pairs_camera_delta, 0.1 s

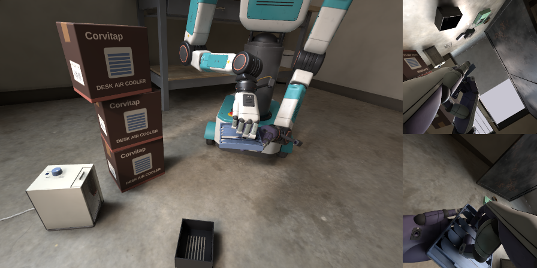R 139 9 609, -9 82 56, 1 56 -83, 8, tips 17 27 104, 18 66 105, 6 35 82, -8 29 74, -17 31 64. L 183 -32 578, -27 -57 -78, 77 -61 17, 27, tips 56 -104 74, 27 -141 91, 4 -151 96, -18 -142 92, -40 -120 82. Camera 575, 5 -87 -49

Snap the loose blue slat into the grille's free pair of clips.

R: position x=+1 y=+0 z=+1 grip=+1 thumb thumb_x=+0 thumb_y=-1 thumb_z=+0 index index_x=+0 index_y=+0 index_z=+0 middle middle_x=+0 middle_y=+1 middle_z=+3 ring ring_x=+0 ring_y=+2 ring_z=+4 little little_x=+0 little_y=+2 little_z=+6 | L: position x=+0 y=+0 z=+0 rotation rx=+0.1 ry=-0.1 rz=+0.1 grip=+1 thumb thumb_x=-1 thumb_y=+0 thumb_z=+0 index index_x=+0 index_y=+0 index_z=+1 middle middle_x=+0 middle_y=+0 middle_z=+1 ring ring_x=+0 ring_y=+0 ring_z=+0 little little_x=+0 little_y=+1 little_z=+1
